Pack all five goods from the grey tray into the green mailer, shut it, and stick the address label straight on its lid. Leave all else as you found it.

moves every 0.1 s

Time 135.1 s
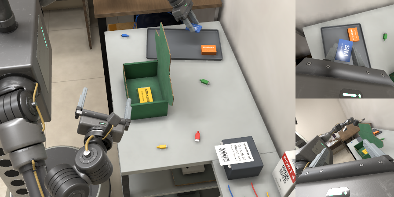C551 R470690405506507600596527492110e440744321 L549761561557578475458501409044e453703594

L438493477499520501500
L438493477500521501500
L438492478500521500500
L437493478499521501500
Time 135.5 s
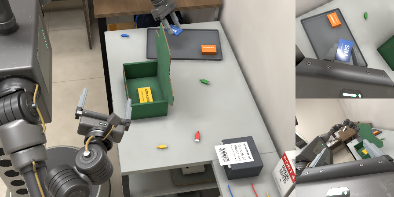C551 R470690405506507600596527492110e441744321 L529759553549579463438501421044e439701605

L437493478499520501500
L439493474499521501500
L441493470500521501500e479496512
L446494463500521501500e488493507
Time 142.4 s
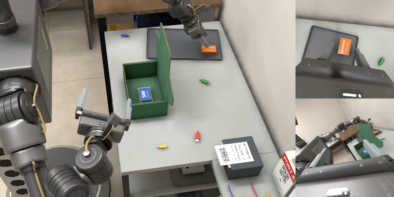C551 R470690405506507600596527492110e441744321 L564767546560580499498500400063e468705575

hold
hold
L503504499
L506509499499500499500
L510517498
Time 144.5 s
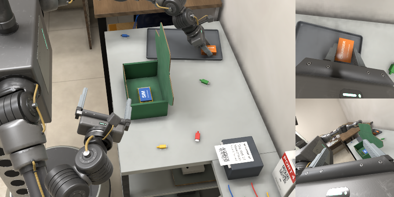C551 R470690405506507600596528492110e441744321 L569780545561579498497499400044e470712569

R507503504499502510500 L497468501500501499500
R510505505499502515500 L490458499500503500500
R512505507499502519500 L475458498500509500500
R513505508499503521500 L458469496500515500500
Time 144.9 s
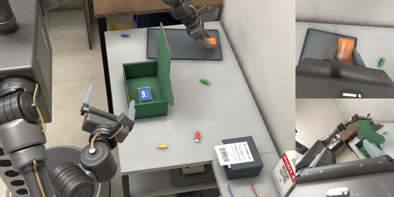C551 R473692407507509599589544490110e441742320 L566767545561579495493500400044e468705575

R513506508499503522500 L447482496500520500500
R513506509499503522500 L443488496500522500500e464492546
R514506508499503521500 L442492495500522501500e464493542
R514506507498503521500 L441493494500523501500
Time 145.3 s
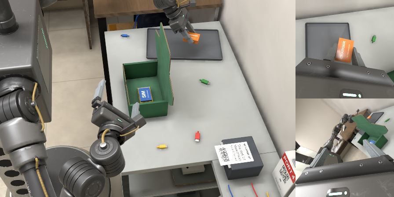C551 R479694410507513599573567486110e443739319 L545761543558579480467500406044e454701592

R514507507498503521500 L441494494500522501500
R513506508499503521500 L441493495500523500500
R513506508499504521500 L440492495500523500500
R513506508499503522500 L441492494500523500500
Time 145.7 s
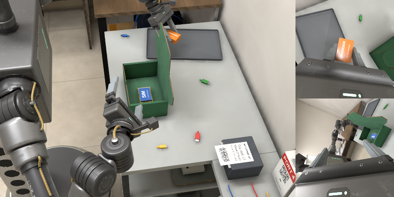C551 R483696413507516598554583483110e446735319 L526759542552579467445501417044e440701604

R514506508498503522500 L441493492499522501500
R514506507499503521500 L444494489499522501500
R514506507499503521500 L447494482500523501500e479494512
R513506508499503521500 L452494474500523501500e490494506
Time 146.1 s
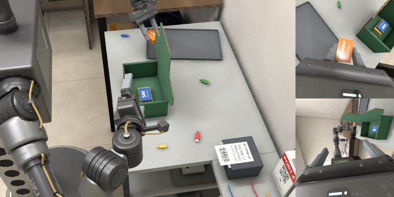C551 R488699416506520598528594479110e451732320 L504756538540579453424501436044e429700611

R513506508498503522500 L460495460500522501500e506493498
R514507507498503522500 L469496449500521501500
R514506507499503521500 L482497441500518500500
R514506507499503521500 L493499438500515500500
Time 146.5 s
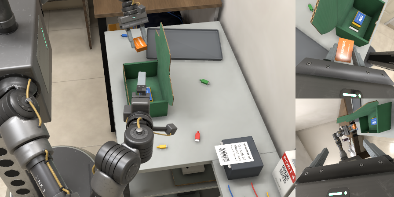C551 R494701419503523597496597477110e457730323 L490754520524579444408501461044e435698608

R514506507499504521500 L502501436499512500500
R513506508499503521500 L508501437499510501500
R513506508499503522500 L511501438500508501500
R513506508499503522500 L512500438500507500500e545495451
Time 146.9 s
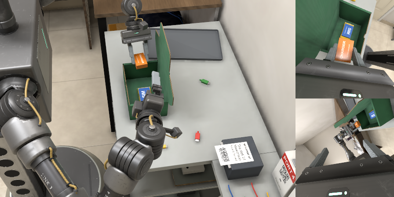C551 R498703422500525597471593476110e462730327 L491754500516579441404500474044e454698593

R513506508498503522500 L511500441500507499500e539496452
R513506507498503521500e510494506 L510500447500506499500
R512505508499503521500e509492505 L507500460500505500500
R513505508499503521500 L505501474
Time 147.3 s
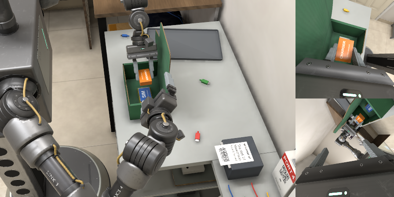C551 R504706425496526596442578476110e467728330 L496754476511580440401500483044e467697576

R512505509499503521500 L502500488499502500500
R513505509498503521500e509493506
R513505509498503521500e508492505
R513505508499503521500e509495507
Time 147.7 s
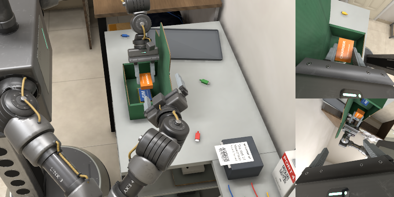C551 R509708428492527596422559477110e471726333 L497755473510579440401500485044e469698573

R512505508499503522500e511499511
R513506508499503522500e509496508
R514505508499503521500e509495508
R513505508499503521500
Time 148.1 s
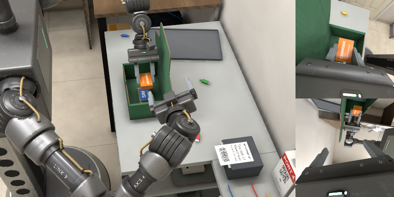C551 R514710431488525596408533480110e475725337 L497755473510579440401500485044e469697573

R512504508499503521500
R512505511498503521500e510497511
R509504522498503518500e511498513
R504503533499502514500e513502518
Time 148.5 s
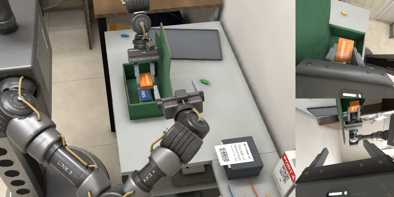C551 R519712436485523596402507483110e479724341 L497755473510579440401500485044e469698573

R500502534500501508500e512506519
R498500525e508507515
R498500512
hold
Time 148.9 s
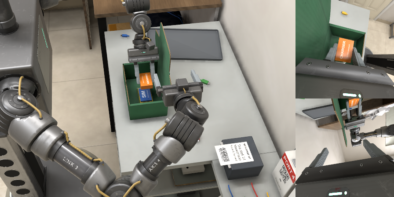C551 R519712446484522596401500484110e483726347 L497755473510579440401500485044e469698573

hold
R500499500
hold
L500503500
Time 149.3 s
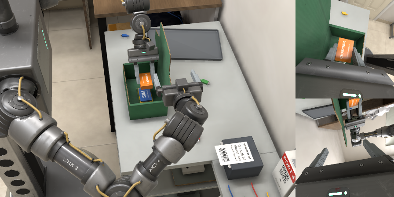C551 R519712446485522596401500484110e483726348 L497755473510579440401500485044e469698573

L500508500
L499517500
L499528500
L500533501
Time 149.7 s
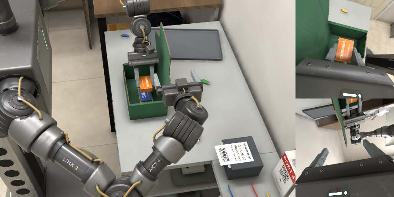C551 R519712446484522596401500484110e483726348 L496759473510579440401500485044e469702573

L500530501
L500523500500500500514
L499516500
L500510500
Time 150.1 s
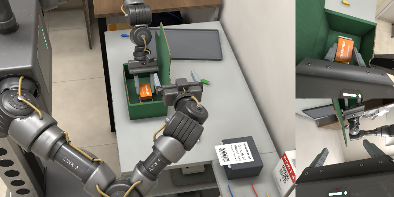C551 R519712446484522596401500484110e483726348 L496769473509579440401500485046e469709573

hold
hold
hold
R500500500500500500460 L499494501
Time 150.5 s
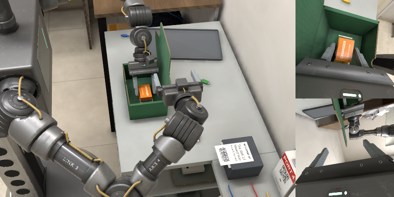C551 R519712446484522596401500484110e483726348 L496771473509579440401500485058e468709573

R499500500500500500460 L499486502
R499500500500500500460 L499472504
R499500500500500500460 L498461507500500500492
R500500500500500500460 L495456516499500500500
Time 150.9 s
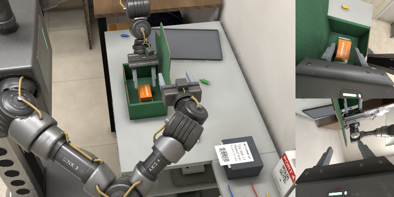C551 R519712446484522596401500484072e483726347 L496760475510579440401500485058e468704574

R500500500500500500460 L491461527498500500500
R500499501500500500466 L486476540496500499500
R499499503 L482490548494500499500e461503551
R499499508 L480500550493500499500e455509552
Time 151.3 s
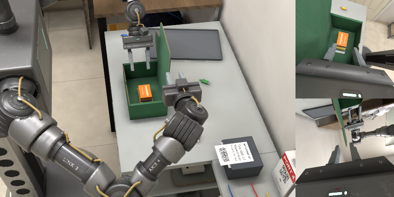C551 R519712446484522596401500484031e483726348 L491752488511576436401501484050e458699588

R498500515500501500500 L482502546493500500500e456509546
R496500524500501498500 L486505535495501500500
R496500530500501496500 L491508523497500500500
R496499534501501493500 L495512512
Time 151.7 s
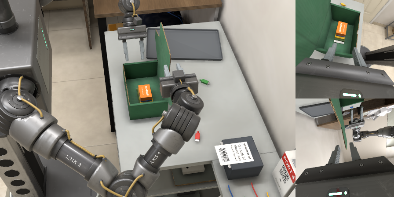C551 R517712454486523596401502485031e485728352 L486753502511571431401500484050e444702602

R496500533501500491483 L498515505
R496500529501500492500 L500515501
R497500521501500493500 L500512500
R498500512 L500507500
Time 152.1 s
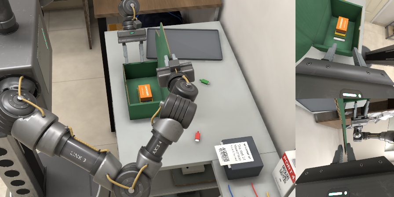C551 R516712466488523597402513485014e488729359 L485759503511571430401500484050e442706603

hold
R500500500501500498500
R501500499501500495500
R500500500501500490500
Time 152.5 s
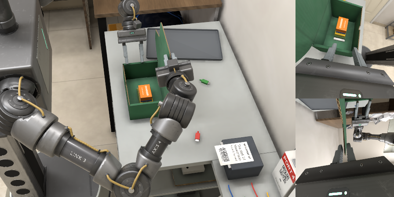C551 R516712466490522597403518485014e488730359 L485759503511571430401500484050e442706603

R500500500502500485500
R499500500503500482500
R499500500503500479500
R496501499503500479500
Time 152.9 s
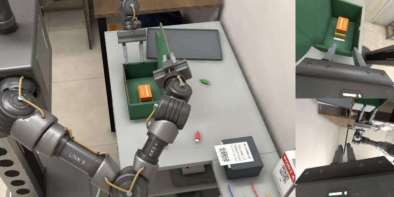C551 R515712466495521598410541486014e487731357 L485759503511571430401500484050e442706603

R493501499503500479500
R491502498503500479497
R490503498503500478508
R491504498503500478500
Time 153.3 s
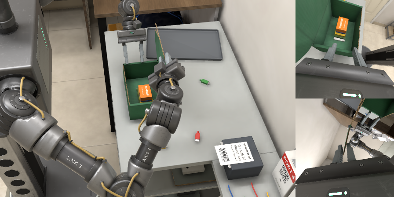C551 R511713466499517598425565488014e484734354 L485759503511571430401500484050e442706603

R491504498503501478500
R492505499503501478500
R492506499503501478500
R493507499503500478500
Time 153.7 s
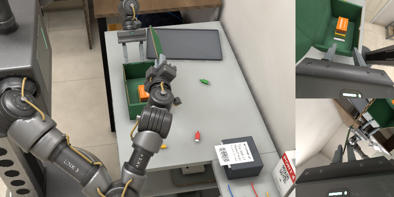C551 R508714465504513599446584492015e480738351 L485759503511571430401500484050e442706603

R494508499503500478500
R494509499503500478500
R494509499503501479500
R494510499503501479500
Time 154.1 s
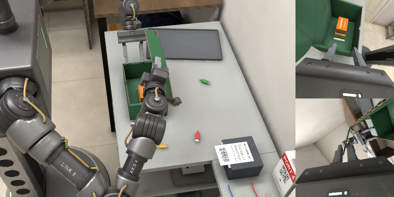C551 R505716465506508600468595495014e475743349 L485759503511571430401500484050e442706603

R495510499503500478500
R496511499503500478500
R497511499503500479500
R497511499503500479500
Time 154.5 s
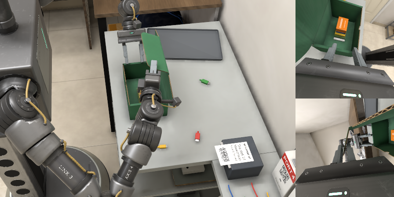C551 R503720464508501600499600500014e471749347 L485759503511571430401500484050e442706603

R498510499503500480500
R499508500502500486500
hold
hold
